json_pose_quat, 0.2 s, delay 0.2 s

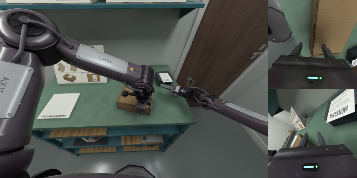R 645 -151 96, 52 83 -21, 48 -48 -73, 33. L 461 -12 87, 20 -4 -98, 97 -15 21, 70. Base. Head 6 46. Camera 136 5 576, 69 7 -72, 10 -100 0
{"right": {"position": [0.645, -0.151, 0.096], "rotation": [0.503, -0.775, -0.066, -0.377], "gripper": 0.033}, "left": {"position": [0.461, -0.012, 0.087], "rotation": [0.082, 0.755, 0.648, 0.065], "gripper": 0.070}, "base": [0.000, 0.000, 0.000], "head": [0.099, 0.801]}

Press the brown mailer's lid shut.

{"right": {"position": [0.661, -0.205, 0.106], "rotation": [0.565, -0.715, 0.232, -0.341]}, "left": {"position": [0.461, -0.012, 0.081], "rotation": [0.082, 0.755, 0.648, 0.064]}}
